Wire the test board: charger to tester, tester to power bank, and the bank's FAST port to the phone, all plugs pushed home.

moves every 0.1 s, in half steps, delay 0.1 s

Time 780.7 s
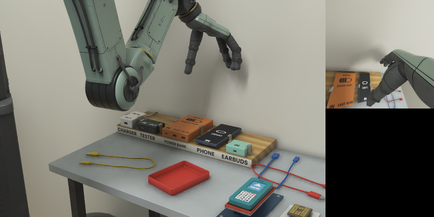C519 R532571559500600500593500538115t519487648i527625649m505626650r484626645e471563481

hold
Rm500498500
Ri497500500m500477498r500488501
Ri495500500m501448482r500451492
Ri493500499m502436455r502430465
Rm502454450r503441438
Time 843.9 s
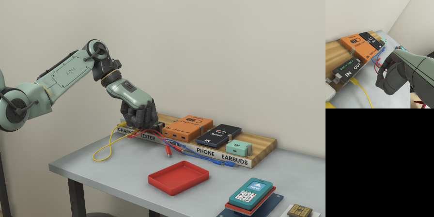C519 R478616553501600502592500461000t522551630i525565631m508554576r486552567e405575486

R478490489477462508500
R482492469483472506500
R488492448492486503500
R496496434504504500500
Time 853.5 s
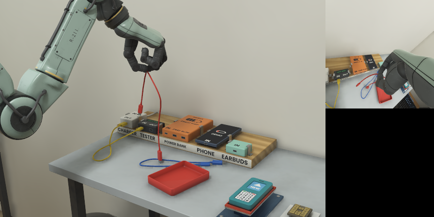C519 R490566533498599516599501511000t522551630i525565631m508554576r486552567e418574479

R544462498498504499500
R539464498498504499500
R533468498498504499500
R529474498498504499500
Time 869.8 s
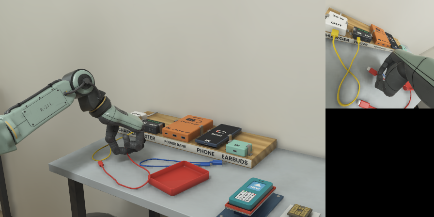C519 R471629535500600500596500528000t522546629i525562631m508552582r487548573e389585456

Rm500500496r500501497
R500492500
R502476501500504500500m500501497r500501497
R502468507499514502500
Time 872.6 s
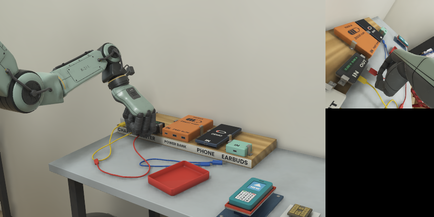C519 R478624557492600503579508439000t522546629i525562631m508554576r487552567e411567497

R504500506501500498500
R506498507
R506498507
R506500507
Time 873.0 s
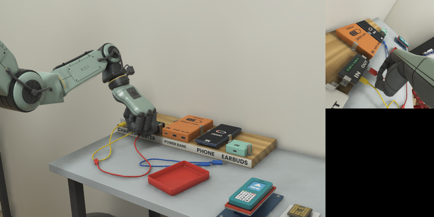C519 R479624559493600503579507439000t522546629i525562631m508554576r487552567e412567498

R504500506
R503498508
R505498509
hold
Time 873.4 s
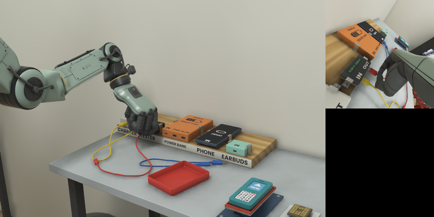C519 R479624560493600503579507439000t522546629i525562631m508554576r487552567e413566499

hold
hold
hold
R505498509
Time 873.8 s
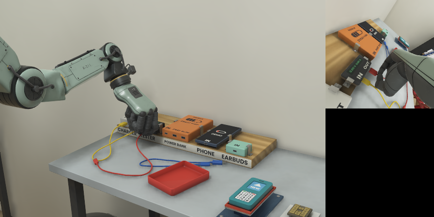C519 R479624560493600503579507440000t522547629i525562631m508554576r487552567e413566499

R508498512
R509498514
R511496515
R512496518
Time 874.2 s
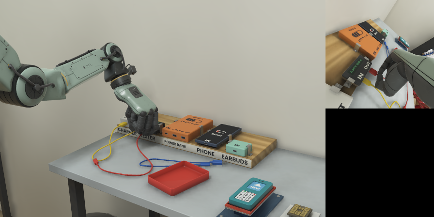C519 R480624561493600503579507439000t522547629i525562631m508554576r487552567e413564500

R514496519
R512496518
R512494520
hold
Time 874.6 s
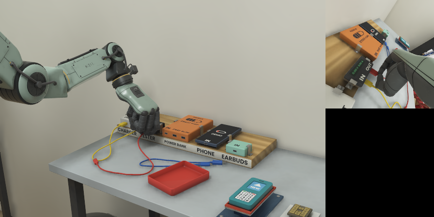C519 R481624562493600503579507439000t521547629i525562631m508554576r487552567e414563502

hold
R507496514
R503496508
R499498502
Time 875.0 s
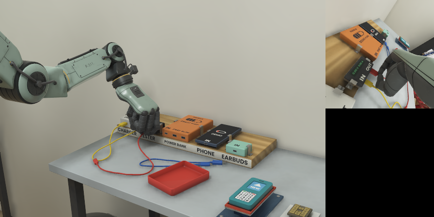C519 R481624562493600503579507439000t521547629i525562631m508554576r487552567e414564501

R497500497
hold
hold
hold
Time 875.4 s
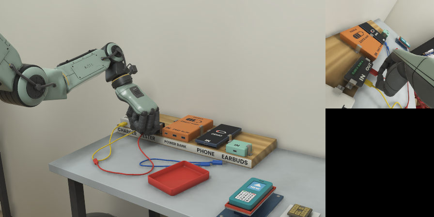C519 R480624561493600504579507439000t521547629i525562631m508554576r487552567e413565500

R497502497t503513492i502489492m500500503r500499503
Rt502501497i500502497m500498508r500497507
Rt501493499i499511499m499499508r500498507
R498498499t500491500i497512500m499500507r500497508
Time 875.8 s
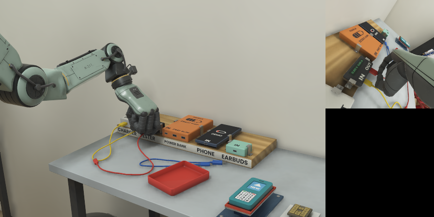C519 R480625561493600503579507439000t522546628i526566629m508552583r487549573e413565500

Rt500491501m500501507r500499506
Rt500496501i499503501m500500505
Rt500499500
R500498500
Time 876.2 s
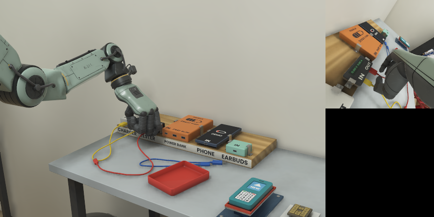C519 R480625561493600503579507439006t522538629i524575631m508552590r487548579e413565500

R497486497
R491470490500498500500
R482456480498488499500
R475450471499476497500
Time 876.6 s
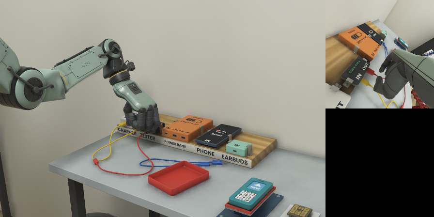C519 R478619559494600503582507443006t522538628i524575631m508552590r487548579e411568497

R464466460499466497500
R454486452499458497500
R450500448499452497500
R447504445499450497500
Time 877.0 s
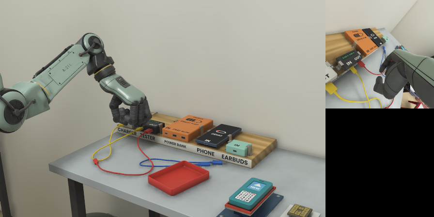C519 R469614549495600501595505470006t522538628i524575631m508552590r487548579e401578481

R449504443500450496500
R452504447500454496500
R454506452499458497500
R459508456501460498500
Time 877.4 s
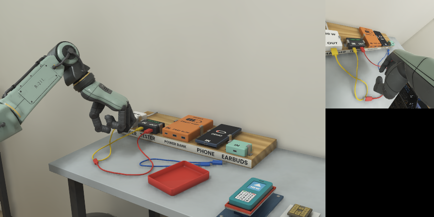C519 R459615537499600499600501505006t522538628i524575631m508552590r487548579e389585460

R464514460501464498500
R466524465501470498500
R474532473501476498500
R484538481500484500500
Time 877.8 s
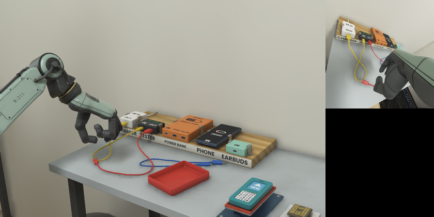C519 R452619529501600500596499529006t522538628i524575631m508552590r487548579e381586445

R491538490502492501500
R497534497
R498526499500500500500
R500518500
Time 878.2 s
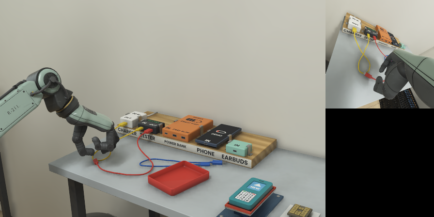C519 R450626528501600500595499532006t522538628i524575631m508552590r487548579e379586442

R500512500
hold
hold
hold
R497510501500496500500
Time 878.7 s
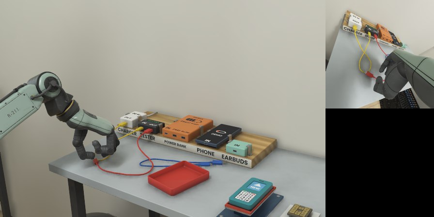C519 R450628528501600500595499532006t522538628i524575631m508552590r487548579e379586441

R496520505
R497522503499496502500
R497518503
R499514502
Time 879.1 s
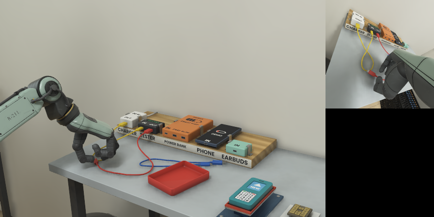C519 R450632529500600500594500535006t522538628i524575631m508552590r487548579e378586441

R500512500
R501510498
R500508500
hold
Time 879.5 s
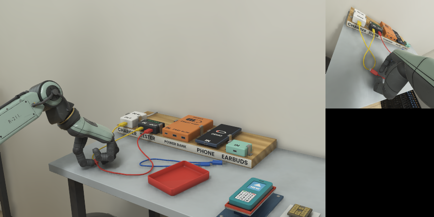C519 R450634529500600500594500535006t522538628i524575631m508552590r487548579e378586441

R500500500
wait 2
Rt500504500i500496499
Rt500505500i500495500
Ri500495500
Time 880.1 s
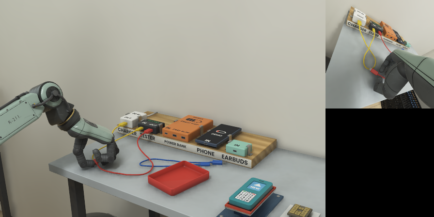C519 R450635529500600500594500535003t522540628i524573631m508552590r487548579e378586441

Rt500503500i501495500
Rt500502500i501495500
Rt500503500i501495500
Rt500503500i500495500
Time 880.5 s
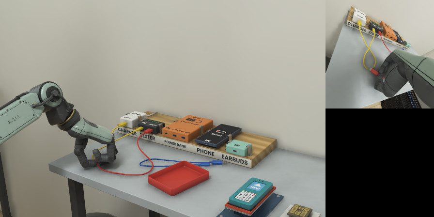C519 R450635529500600500594500535000t522544629i525566631m508552590r487548579e378586441

Rt500504500
R500498500t500501500i500499500
R500492500t501504498i501495497m500500499r500500499
R500486500m500500497r500500498
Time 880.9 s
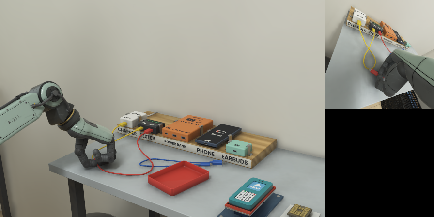C519 R450634529500600500594500535000t522546629i525564631m508552590r487548579e378586441

R500478500m500500497r500500497
R500476500t501504498i501495498m500500497r500501497
R500482500t501505497i501494497m500500497r500501497
R500488500t501506497
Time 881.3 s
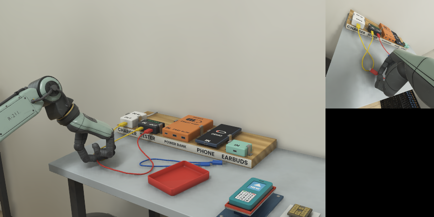C519 R450630529500600500594500535000t522546629i525563631m508552586r487549576e379586441

Ri501493496m500500498
Rt501507497m500500498r500500499
Rt501508496i502492495
Rr500500499
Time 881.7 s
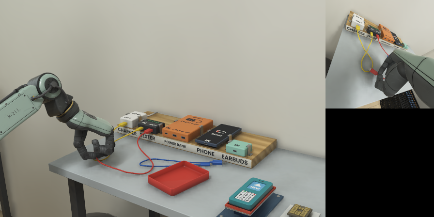C519 R450629529500600500594500535000t522546629i525562631m508553583r487549574e379586441

R500490500t501509495m500500499r500500499
R500472500t501510495i501491494r500500499
R509452504500506500500i501490494m500500499r500500499
R524438510499518502500t501511494m500500499r500501499
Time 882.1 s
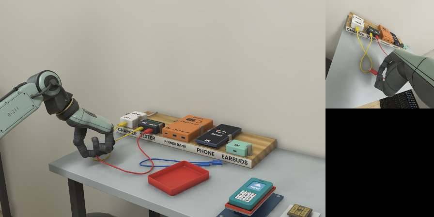C519 R450625529500600500594500534000t523546629i526562631m508553582r487549573e380586443

R544448520499534504500i502489493m500500498r500501498
R564476528498548506500t501512493
R574496529497554507500i502488492
R573502529497554507500t502513493i503487492m500501499r500500499
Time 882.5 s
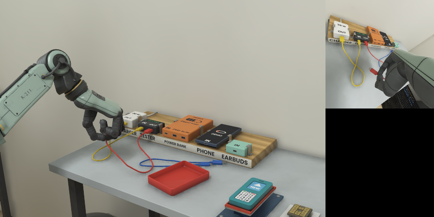C519 R461616533496600500600504506000t522547629i525562631m508553580r487550571e391584461

R567502526498550506500
R561500524499546504500t502514492i503486491m500501499
R556502522501542503500t502515491m500500499r500500499
R550502520501538503500t502516491i503485490
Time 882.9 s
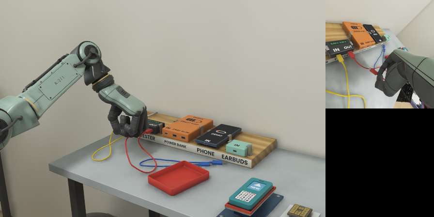C519 R475617539492600501595508469000t522547629i525562631m508554579r487550570e403579477

R546504518500536504500m500500499r500501499
R544508520501532503500t502517490i503484489m500500499
R539516522502524501500m500500499r500501499
R528524522500512500500t502518489i503483488m500500499
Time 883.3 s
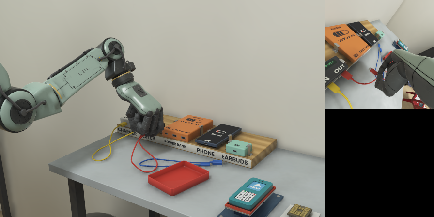C519 R485619544490599504583511446000t523547629i526562631m508553578r487551569e413572487

R520524521500506500500m500500499r500500499
R516520519
R513514516
R510508513
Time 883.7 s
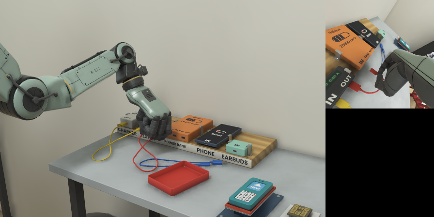C519 R489624548489599505580512442000t522547629i526562631m508553577r487551568e416568492

R505502509
Ri504482488m500501499r500500499
R500500500
hold
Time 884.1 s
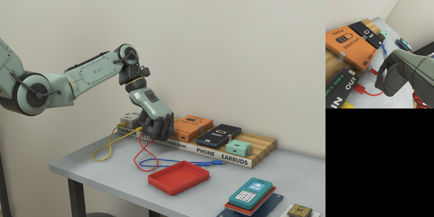C519 R490624550489599505581511442000t522547629i525562631m508554576r487551568e417568493

hold
R501498503499498497500
R502498507498498495500
R503498508497498497500
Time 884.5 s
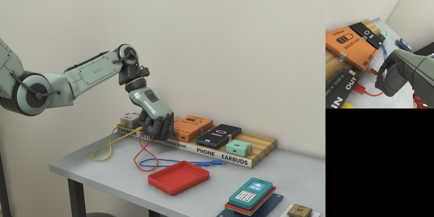C519 R491624550491600504581510443000t522547629i525562631m508554576r487551567e417568493

R506500507
R506500507
R506500507
R503498508
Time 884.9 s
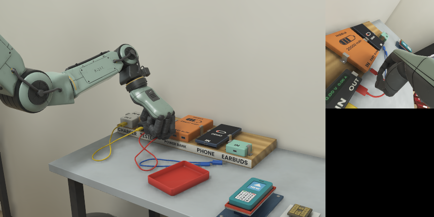C519 R492624552491600503582509443000t522547629i525562631m508554576r487551567e418566495

R504496510
Rt503519488i504482487
R507498509
hold
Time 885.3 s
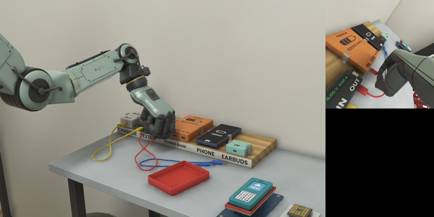C519 R492624552491600503582509443000t522547629i525562631m508554576r487551567e418566495

hold
hold
R501500503501500498500
R497500497
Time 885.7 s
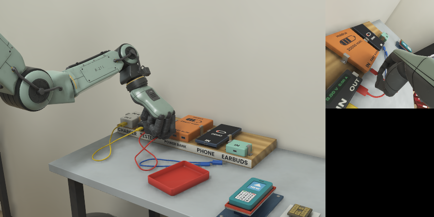C519 R492624552492600503582508443000t522547629i525562631m508554576r487551567e418566495

R495498496
R494496498
hold
R499498502
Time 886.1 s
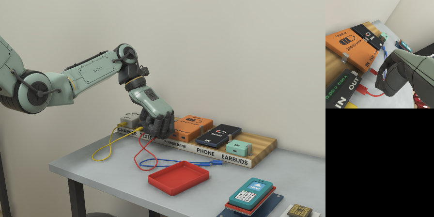C519 R491624551492600503582508443000t522547629i525562631m508554576r487551567e417567494

R502500505
R506500507
R506500507
R507498509
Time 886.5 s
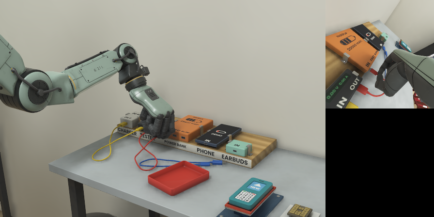C519 R491624552492600503582508443000t522547629i525562631m508554576r487551567e418566495

hold
R508498512
hold
hold
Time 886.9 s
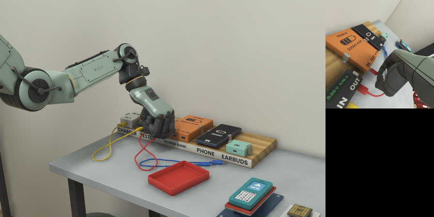C519 R491624552492600503581508443000t522547629i525562631m508554576r487551567e418566495

hold
R503498503
R499500497
R500504494
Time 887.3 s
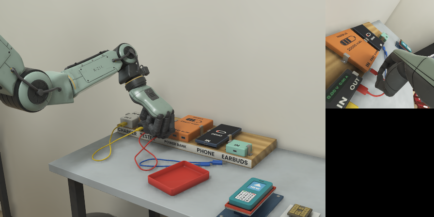C519 R491624552492600504582508443000t522547629i525562631m508554576r487551567e417567495

R501506492
R501504496
R502500501
R504500506
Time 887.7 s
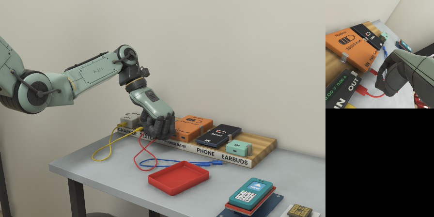C519 R492624551492600503582508443000t522547629i525562631m508554576r487551567e417567494

R504500506
R505498509
R507498509
R506498511
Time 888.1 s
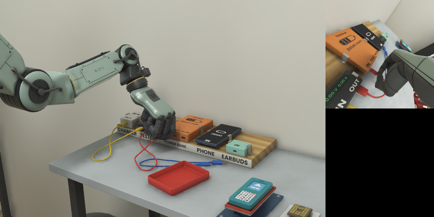C519 R492625552492600503581508443000t522547629i525562631m508554576r487551567e418566495

R506498511
hold
hold
hold
R503498503
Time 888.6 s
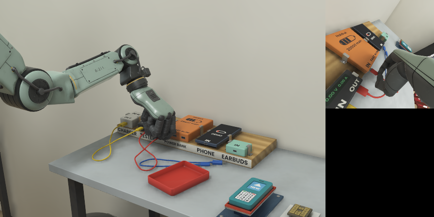C519 R492625552492600503581508443000t522547629i525562631m508554576r487551567e418566495

R499500497
R497498497
R494496498
R496496499
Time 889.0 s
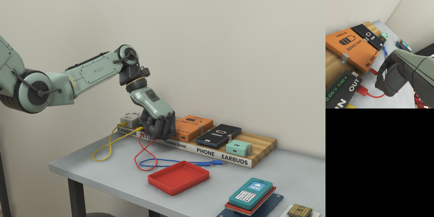C519 R492624551492600504582508443000t522547629i525562631m508554576r487551567e417567494

R499498502
R502498505
R506500507
R505500509
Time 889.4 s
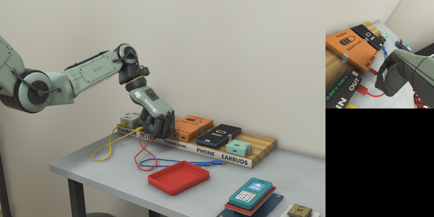C519 R492624552492600503582508443000t522547629i525562631m508554576r487551567e418566495

R506496511
R508496512
hold
hold
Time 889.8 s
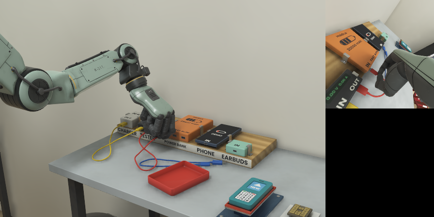C519 R492624552492600503581508443000t522547629i525562631m508554576r487551567e418566495

hold
hold
R503498503
R499500497
R500504496
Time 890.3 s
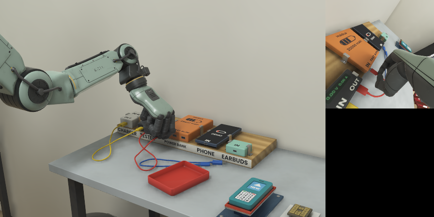C519 R492624552492600504582508443000t522547629i525562631m508554576r487551567e417567494

R500504496
R501502498
hold
R503500503
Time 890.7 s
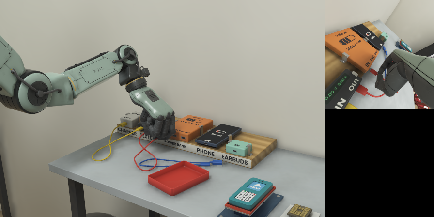C519 R492625551492600503582508443000t522547629i525562631m508554576r487551567e417567494

R506500507
R507498509
R507498509
R506496511
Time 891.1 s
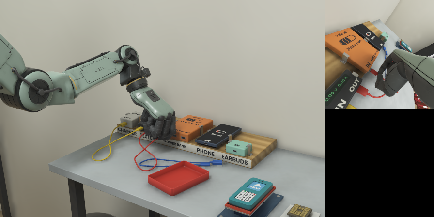C519 R492625552492600503582508443000t522547629i525562631m508554576r487551567e418566495

R508496512
hold
hold
hold
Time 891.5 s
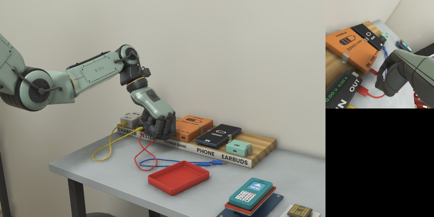C519 R492625552492600503581508443000t522547629i525562631m508554576r487551567e418566495

R503498503
R499500497502500501500
R497500492504500506500
R496500490508500512500
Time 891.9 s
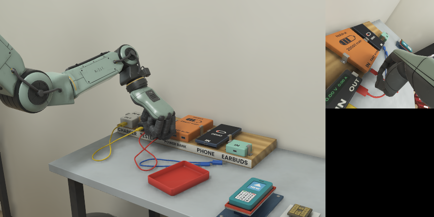C519 R492625551490599505581511443000t522547629i525562631m508554576r487551567e418567494

R497500490514500519500
R500498494518500524500
R501500496521500528500
R503500499521502528500
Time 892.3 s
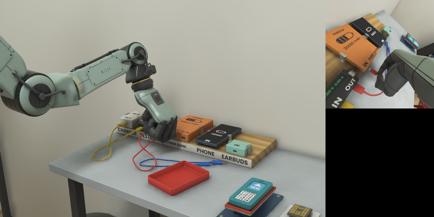C519 R491625550474595517578532446000t522547629i525562631m508554576r487551567e422567490

R503500499515500523500
R503498499509500514500
R500498500506500507500
hold
